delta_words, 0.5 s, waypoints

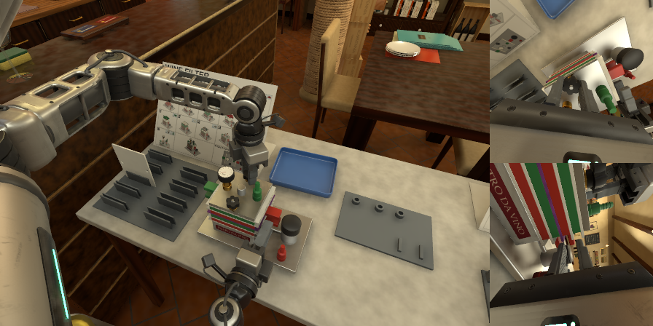R 46 564 356, 42 0 91, 0 -100 0, 21. L 5 511 484, 0 100 0, 37 0 -93, 29. Base. Camera 662, -1 70 72, 100 1 0

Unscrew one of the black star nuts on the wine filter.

R right 0 L ccw 61 close 29 B500500500
